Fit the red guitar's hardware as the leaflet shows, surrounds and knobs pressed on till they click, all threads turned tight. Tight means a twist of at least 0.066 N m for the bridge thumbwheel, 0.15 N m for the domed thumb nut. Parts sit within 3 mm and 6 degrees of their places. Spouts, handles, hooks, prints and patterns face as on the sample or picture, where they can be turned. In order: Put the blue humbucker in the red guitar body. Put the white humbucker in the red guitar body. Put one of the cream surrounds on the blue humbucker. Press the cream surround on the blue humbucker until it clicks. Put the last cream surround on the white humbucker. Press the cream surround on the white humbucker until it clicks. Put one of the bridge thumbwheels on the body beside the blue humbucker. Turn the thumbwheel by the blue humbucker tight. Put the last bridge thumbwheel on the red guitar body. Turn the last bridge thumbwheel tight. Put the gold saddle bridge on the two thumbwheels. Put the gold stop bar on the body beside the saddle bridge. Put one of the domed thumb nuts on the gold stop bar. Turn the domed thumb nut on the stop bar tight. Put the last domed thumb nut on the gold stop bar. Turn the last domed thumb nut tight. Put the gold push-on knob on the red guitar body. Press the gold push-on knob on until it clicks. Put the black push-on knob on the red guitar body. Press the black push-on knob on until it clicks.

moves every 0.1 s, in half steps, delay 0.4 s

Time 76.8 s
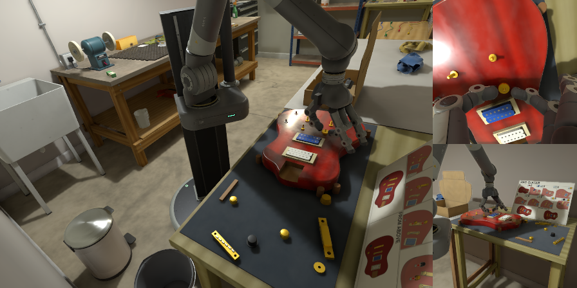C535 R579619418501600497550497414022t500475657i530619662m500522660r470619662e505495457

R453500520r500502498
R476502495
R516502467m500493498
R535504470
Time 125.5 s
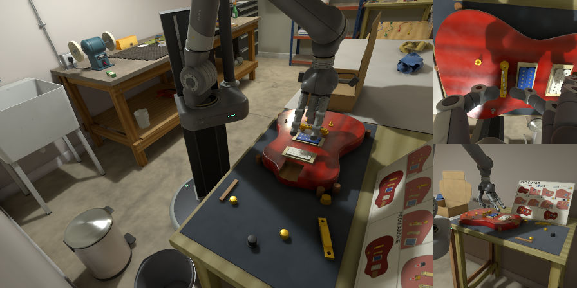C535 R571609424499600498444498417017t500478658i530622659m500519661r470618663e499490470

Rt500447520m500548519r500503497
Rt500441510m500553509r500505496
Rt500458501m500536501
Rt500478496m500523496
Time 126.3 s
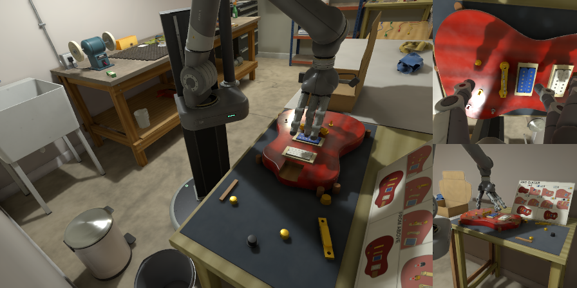C535 R571609424499600498444498417149t500412678i530625657m500585680r470624657e499490470

R490476461498504498500t500510499m500488500
R483480441494516494500t500510499m500489500
R477488427489524487500t500508500m500489500
R478496423489528485500t500507500m500489500
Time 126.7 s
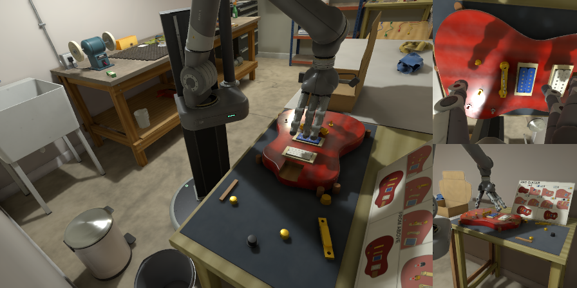C535 R571607422499600498444498417146t500413677i530625657m500583679r470624657e499490470

R476498421489528485500t500507500m500489500
R476500417491528486500t500507500m500489500
R476500415491530486500t500507499m500489500
R476500415493530486500t500508499m500488500
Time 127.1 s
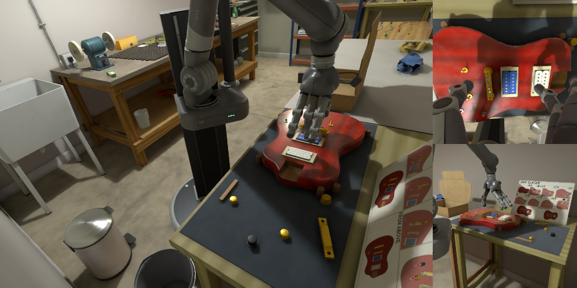C535 R567604407506599491431498428120t500424677i530625657m500568678r470624657e496490469

R476500415493530486500t500509500m500488500
R476500411495530486500t500509500m500488500
R474500409497532488500t500510500m500488500
R474500409496532490500t500510500m500488500
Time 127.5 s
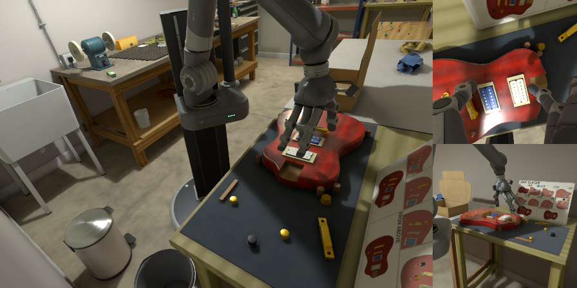C535 R562604388514598483416502445098t500433676i530625657m500554678r470624657e496490466

R476500411496530490500t500510500m500488500
R476500411498530490500t500509500m500488500
R474500409498532490500t500511500m500489500
R476504409500532492500t500512500m500494500
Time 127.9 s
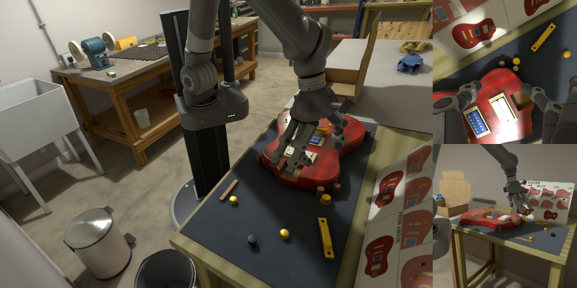C535 R557604370517596478407509464076t500442676i530625657m500541678r470624657e498493459

R478510413500530494500t500512500m500496500
R480528419500530496500t500512500
R483546433502530496500t500513500
R490556461500524496500t500502499m500497499
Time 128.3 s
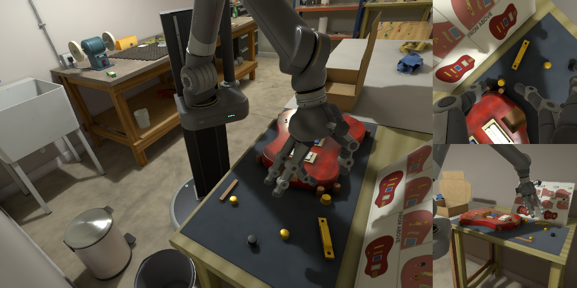C535 R551605347518595473402516490048t500455676i530625657m500527678r470624657e503498448

R496554490500516498500t500507498i500496504m500488496r500496503
R500532502500508500500t500502499i500500501m500498499r500500499
Rt500509498i500496503m500491497r500497502
Rt500501501i500501499m500507502r500503498
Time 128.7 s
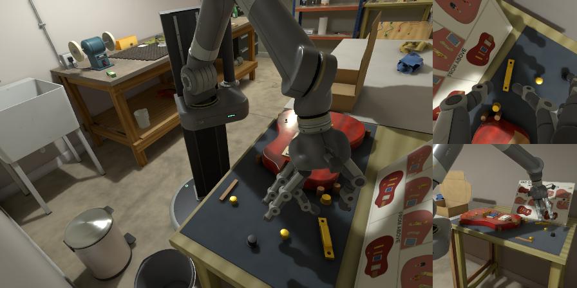C535 R547614333515595471403519512033t500468676i530625657m500525678r470624657e509505437

Rt500502500i500502498m500501500r500502499
Rt500500501m500508502r500502499
Ri500505496
Rm500504501
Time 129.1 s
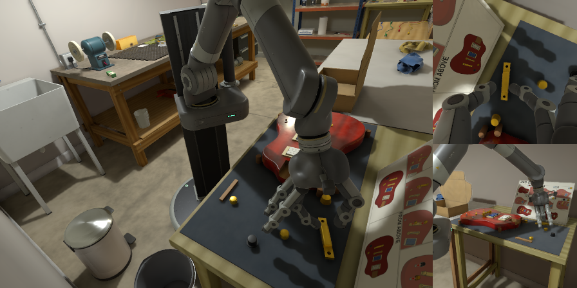C535 R547618333514595471403519516021t500473675i530620662m500518676r470623658e511507436

Ri500503497
hold
Rr500502498
hold
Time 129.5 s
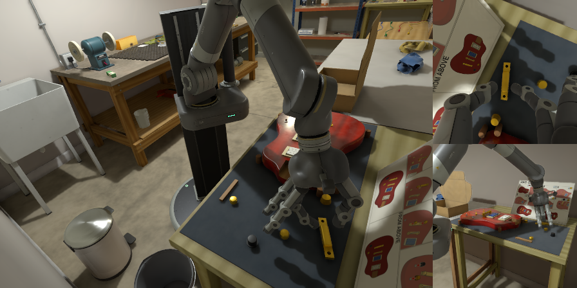C535 R547618333514595471403519515028t500472676i530624658m500525678r470624658e511507436

R500502500502502502500
R504512496512502509500
R508524492525502517500
R509532488531502521500
R509530488531502519500
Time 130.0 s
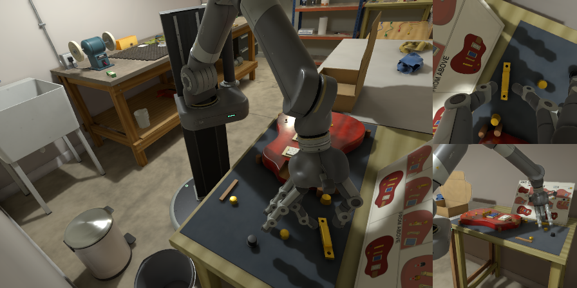C535 R547618333513595471403518516029t500473676i530625657m500525678r470623659e511507436

R504522490525500515500
R502516494519500513500
R502508498
R500502500504500502500
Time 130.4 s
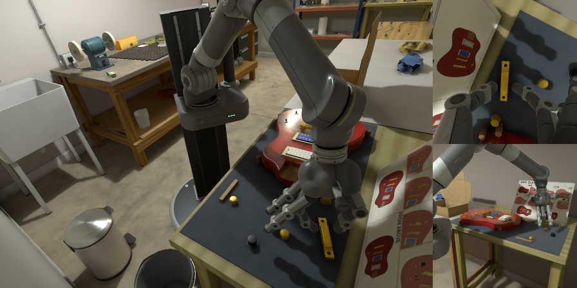C535 R549624331499600492402501520029t500473676i530625657m500525678r470623659e520521425

hold
hold
Rt500503500m500497500r500502498
Rt500504500m500496500
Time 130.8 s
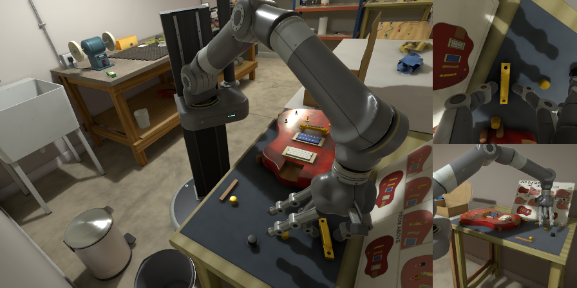C535 R549626331493600501402493519028t500473676i530625657m500525678r470623659e522529419

Rt500504500m500496500
Rt500504500m500496500
Rt500504500m500496500
Rt500504500m500496500
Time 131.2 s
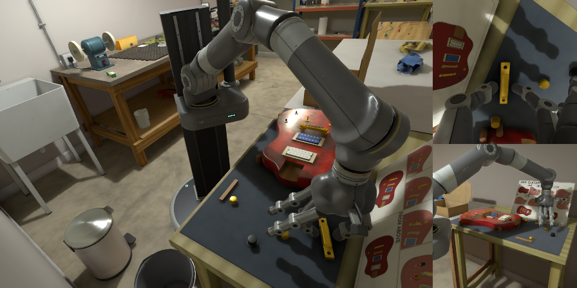C535 R549626331493600501402493519023t500475676i530625657m500522678r470622659e522529419

Rt500504500m500496500
Rt500499500m500499500
Rt500502499i500498502m500496498r500502498
Rt500505498i500493506m500491496r500498502
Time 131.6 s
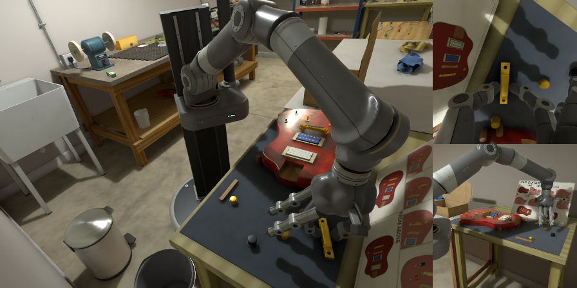C535 R549626331493600501402493519015t500479676i530625657m500518678r470622659e522529419

Rt500507497i500493506m500489496r500494505
Ri500492506m500491497r500492507
Rt500507498i500492506m500491497r500492506
Ri500492506r500494505
Ri500492505r500494504
R500494500i500492505r500496503
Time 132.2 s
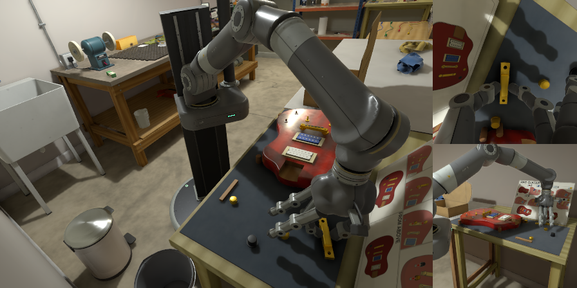C535 R549626331493600501402493519013t500480675i530618663m500516677r470616665e522529419

R500468500498498498500i500492505
R500436502496494494500i500492505m500490497
R501416514490486490500i500493504
R505414530485478485500
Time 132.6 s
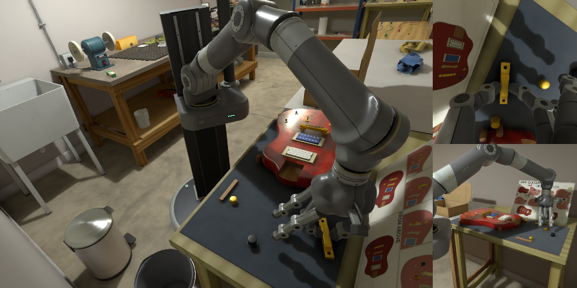C535 R549626331493600501402493519013t500480675i530607670m500517677r470606671e522529419

R513428557483474483500t500507498m500489496
R520450581485472485500
R527472597486472489500
R529488601486472491500i500498500
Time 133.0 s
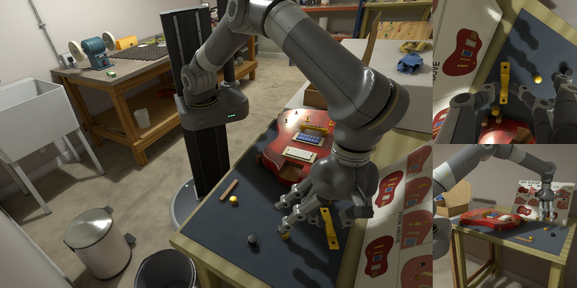C535 R550609334501600493400502509013t500480675i530599675m500517678r470607671e516516428

R529496601488472493500
R527500599490472498500i500498501
R529500599490474500500
R531500600492474502500
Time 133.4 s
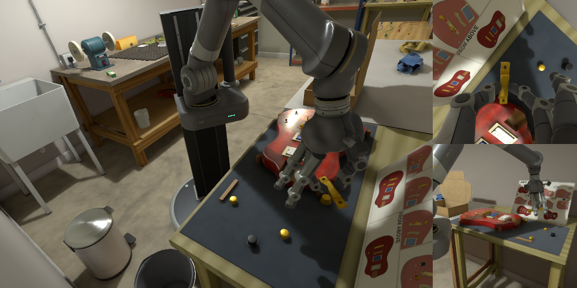C535 R555602351512598484401510489012t500481675i530598675m500517678r470607671e506499448

R529500601494472504500
R529500599496474506500
R529500599498474510500
R531500600499474512500
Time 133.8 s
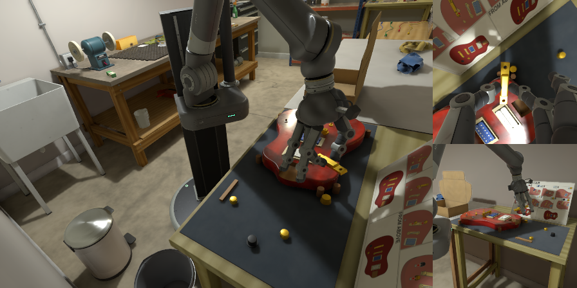C535 R562602376519596478407510465012t500481676i530596676m500517678r470607671e498491463

R531500598503474512500
R531500598505472514500
R531500598507472516500
R531500600509474518500
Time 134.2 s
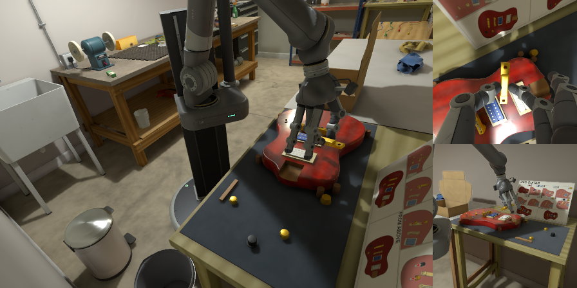C535 R569602398517596479416503446012t500481676i530596676m500517678r470607671e493489471

R533504598511474521500
R532508592513474519500
R523522569513478517500
R514532543511484513500
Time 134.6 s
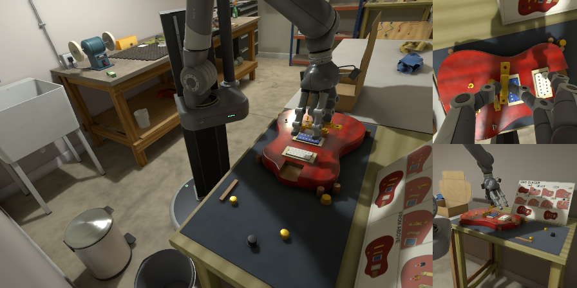C535 R575602418510598485427497432012t500481676i530596676m500517678r470607671e494488475

R507524518t500507498i500499500m500489496
R502508504t500504499m500495499
Rt500499502i500529481m500504504r500517486
R500500500500500500500t500501502m500502504
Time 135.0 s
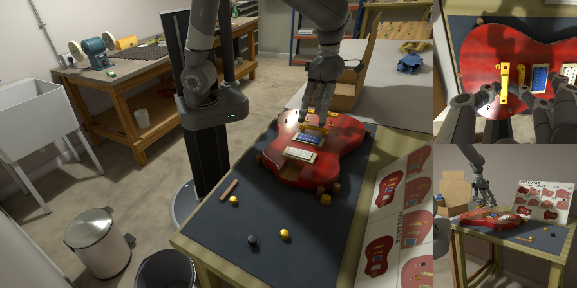C535 R581606436498600494441494419004t500483675i530596676m500511676r470607671e502491474

Rm500500502
Rt500504500m500497500r500509492
Rt500499500m500503500
R494492494500496500500t500490500i500501499m500512500
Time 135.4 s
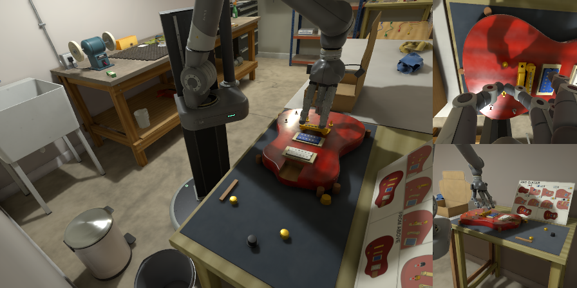C535 R581608437497600495443494418001t500486675i530617663m500510678r470616665e503491473

R487484485500490500500t500481500i500501499m500520500r500503497
R485484485500480498500t500475500m500525500r500503497
R490492492500470498500t500473500m500526500r500503497
R494498496500464500500t500472500m500527500r500503497
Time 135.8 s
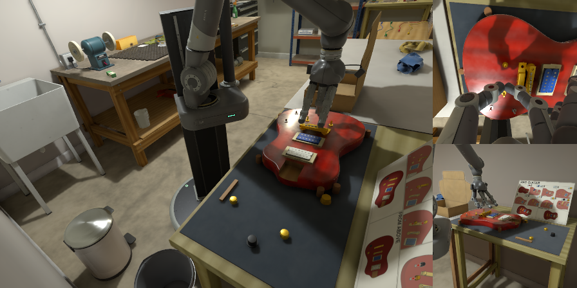C535 R581607437497600495444494417004t500485676i530624658m500513678r470620661e503491473

R496500496500462498500t500472500m500527500r500506495
R496500494500464498500t500476500m500523500
R494500494500464498500r500505496
R494500496498464498500r500503497
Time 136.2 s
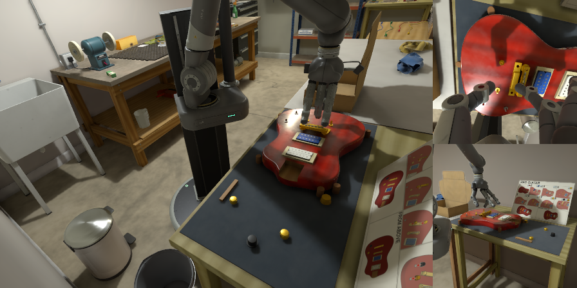C535 R579605435499600495459495409056t500460676i530625657m500540678r470618662e500490473

R494500496498464498500
R494498496498464500500
R496500496498464500500
R494500496498464498500
